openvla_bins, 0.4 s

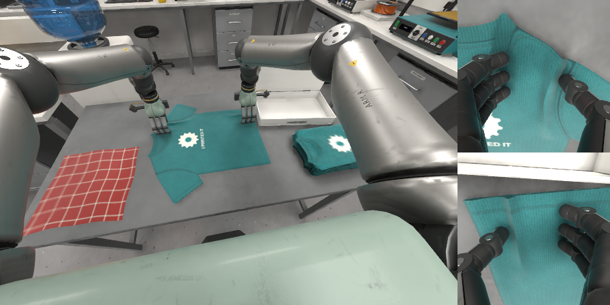R 81 -182 758, 0 57 82, 17 81 -56, 58, tips 0 -39 145, 23 37 146, 0 37 146, -23 37 146. L -302 -126 718, 0 57 82, -17 -81 56, 57, tips 0 39 145, 23 -36 146, 0 -36 146, -23 -36 146. Base. Head -10 55. Camera 1317, 0 -57 -82

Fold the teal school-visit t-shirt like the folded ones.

128 128 128 128 128 128 91 128 131 128 128 125 128 128 125 128 128 126 128 128 128 128 128 128 128 88 128 124 128 128 131 128 128 132 128 128 132 128 128 128 128 128 128
